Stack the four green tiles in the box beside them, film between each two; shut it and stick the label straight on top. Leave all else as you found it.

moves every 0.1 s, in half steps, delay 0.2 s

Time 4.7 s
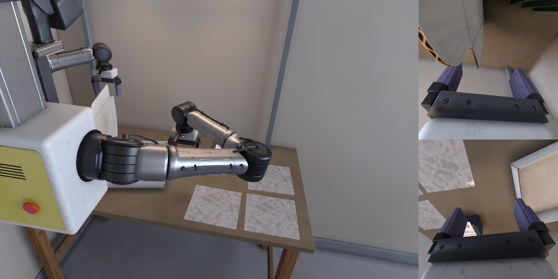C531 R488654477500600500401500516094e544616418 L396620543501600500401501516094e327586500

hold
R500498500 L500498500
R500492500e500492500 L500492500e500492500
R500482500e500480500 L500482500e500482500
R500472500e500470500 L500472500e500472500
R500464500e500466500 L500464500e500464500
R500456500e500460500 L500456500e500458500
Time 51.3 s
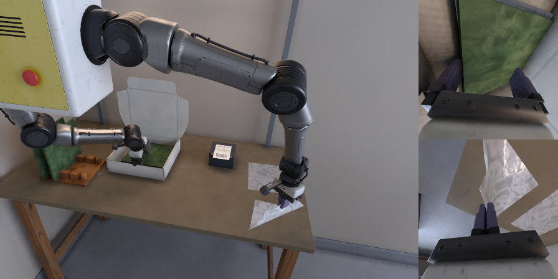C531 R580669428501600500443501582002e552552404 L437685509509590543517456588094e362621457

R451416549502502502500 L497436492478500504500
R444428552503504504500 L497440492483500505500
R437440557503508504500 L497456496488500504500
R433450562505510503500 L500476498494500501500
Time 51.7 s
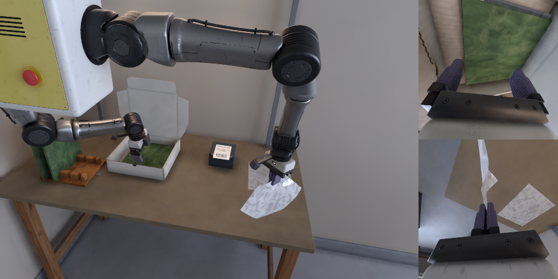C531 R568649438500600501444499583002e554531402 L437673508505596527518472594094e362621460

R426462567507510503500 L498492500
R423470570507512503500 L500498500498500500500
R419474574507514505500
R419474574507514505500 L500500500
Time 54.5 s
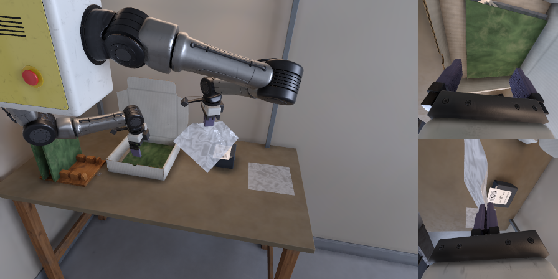C531 R510627492495598519475480595002e553554416 L437670508505597524518475595094e362620460

hold
hold
hold
hold
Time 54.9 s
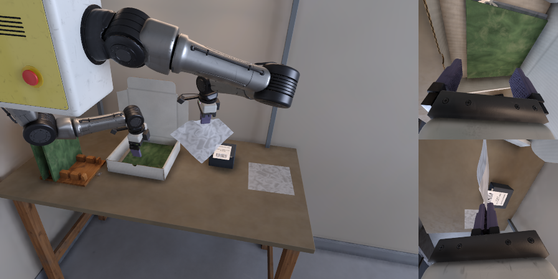C531 R508626494495598520476479595002e552557419 L437670508505597524518475595094e362620460

hold
hold
hold
hold
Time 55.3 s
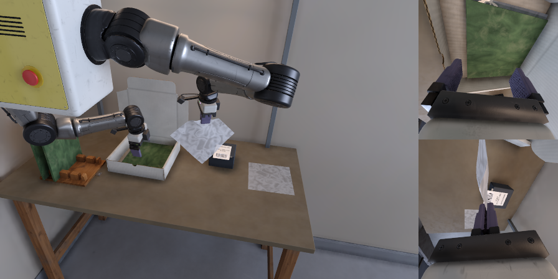C531 R508626494495598520476479595002e552557419 L437670508505597524518475595094e362620460

hold
hold
hold
hold
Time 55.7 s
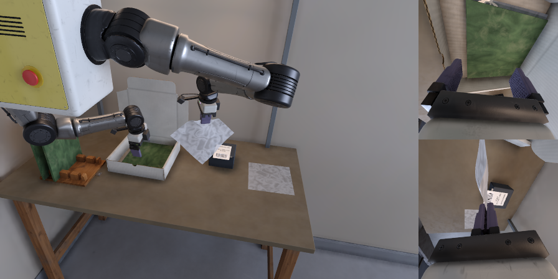C531 R508626494495598520476479595002e552557419 L437670508505597524518475595094e362620460

hold
L494492499500496498500
R498500500 L488482498501488496460
R487500506502502502500 L477466496501480494460
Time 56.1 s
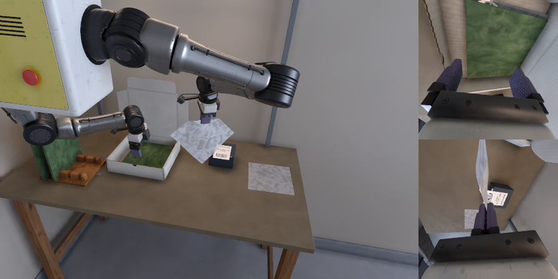C531 R508626494495598520476479595002e552557419 L437669508505597524518475595094e362620460

R472500517 L468450493501472492460
R446502531504504501500 L460442493498466490500
R424504545506506501500 L456442493498464490500
R410504554508506501500 L452446494500464490460
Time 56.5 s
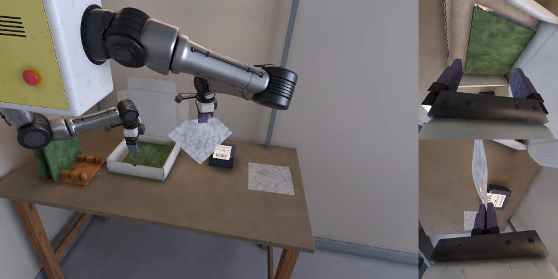C531 R504626496495598521477478595002e551559420 L432661506506596526501474597089e358622457

R404504557508506501500e453572573 L448452493500462488461
R402504557508506501500e448568576 L444458491500462488500
R404502557508506501500e442564575 L438464490500464490500
R404502555508506501500e435560574 L435468489500464490500
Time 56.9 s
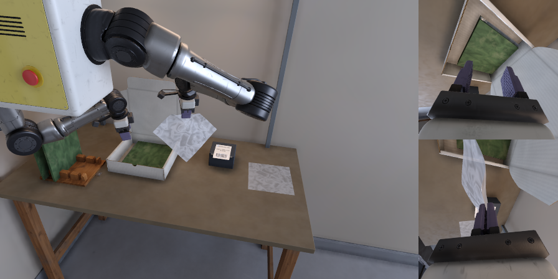C531 R482627509495596528482472594002e540577437 L420649505507596527469477592048e351624447

R404502557508506501500e429554571 L433472489500464490500
R404504557508506501500e425548570 L433474489500464488500
R404504557509506503500e422542568 L433472489498464488500
R404504555509506503500e420536564 L431474487498464490500
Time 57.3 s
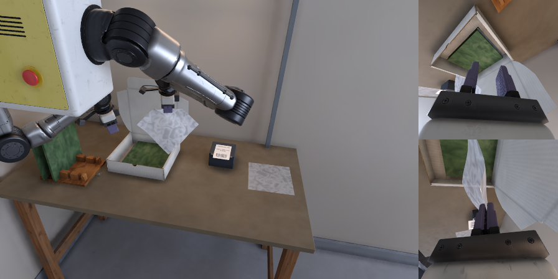C531 R462627521496594533486467593002e526589453 L406642502508595529444480581036e344625438

R406502554508506501500e415530563 L431476487500464490500
R404502557510506500500e413524559 L427480488500462490500
R406504554508506501500e414518555 L425484486500462490500
R418510544506504501500e422512544 L421488487500464488500
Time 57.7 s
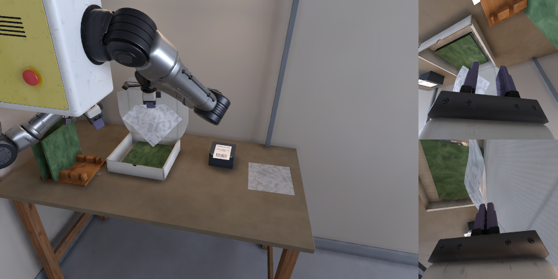C531 R441628533497592539491461591002e508595466 L391637500508595531423486563036e339625428

R435516533502500502500e438508531 L416492486500464488500
R465532512496494501500e468506514 L414496484500464490500
R492544491490488500500 L414500484498464490500
R518556473484482499500 L423500487498468490500
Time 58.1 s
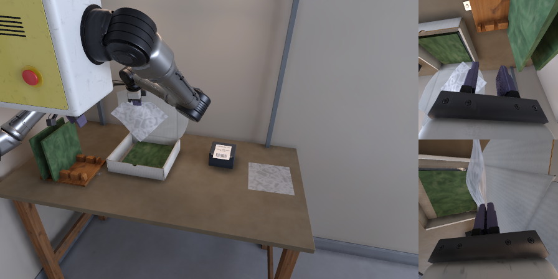C531 R427632540496591540491460591002e495597473 L373635497507594533409493540036e332622416

R528560463481478497500 L431500489501472492500
R537564455479476495500 L450500492501480494500
R540564449479474493500 L468500493499488496500
R544566448479472493500e533498478 L486500498500494498500
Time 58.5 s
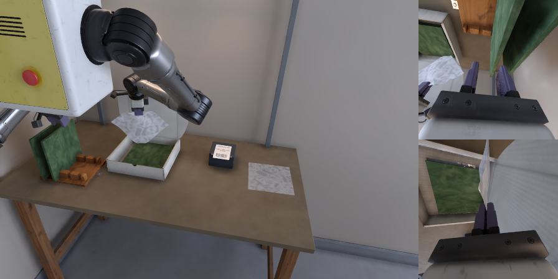C531 R431642534494595529479470593002e497599470 L360635494506594534402499522036e329620409

R544566448478472491500e529496481
R542568450478474490500e520500485
R540572451478476490500e510504486
R539572453476478488500
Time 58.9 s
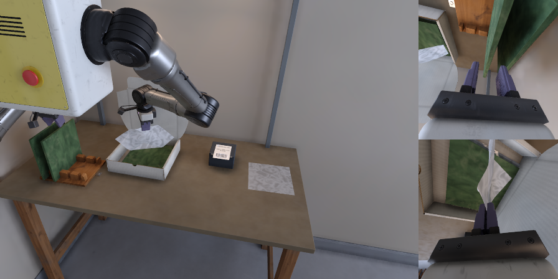C531 R441657523495599513459486590002e504599465 L357635494507594534402500518036e328619406

R539570455475480486500
R531568458475486486500
R524568463477494486500
R514560477486498490500
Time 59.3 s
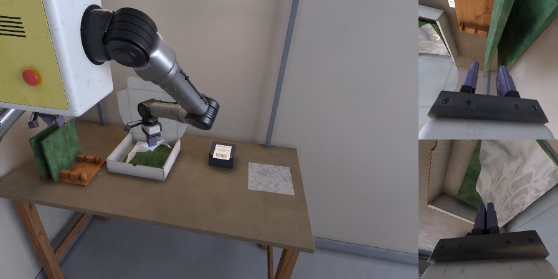C531 R449674512505600493445509583002e503601463 L357635494506594534402500518036e328619406

R505552493498500498500
R498538502505500503500
R497526505507500503500
R497512505505500503500
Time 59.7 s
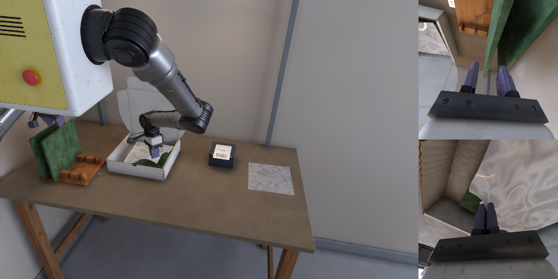C531 R451684510508599487444515582002e499603462 L357635494506594534402500518036e328619406

hold
hold
hold
hold
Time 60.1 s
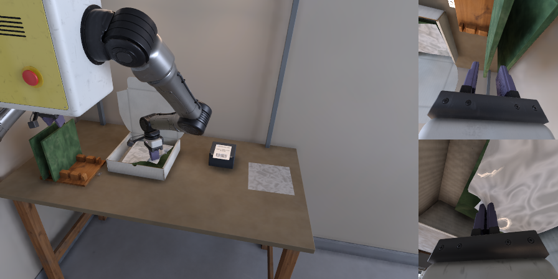C531 R451687510506599490444512582002e498605462 L357635494506594534402500518036e328619406

hold
R500502500502500502500 L500514500
R500504500505500503500 L500528500
R500508500509500505500e511498494 L500548498500498500500
R500510500511500506500 L500558498500498500464
R500508502512500508500 L500554500
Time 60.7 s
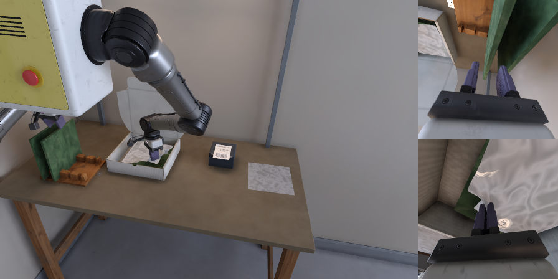C531 R451687510505600492444509582002e499605461 L357639494506594534402500518036e328618404

R500506500509500507540 L500540500
R503502495507500503540 L500522500
R507502491502500502540
R508500488500500502540
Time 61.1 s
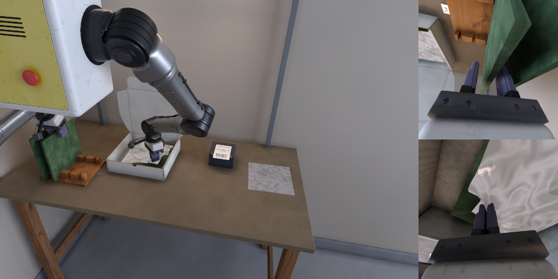C531 R451689510500600500444500583002e502605458 L357649494506594534401500517029e328618402

R508500487500500500540
R510500486500500500533
R512500486
R510500488
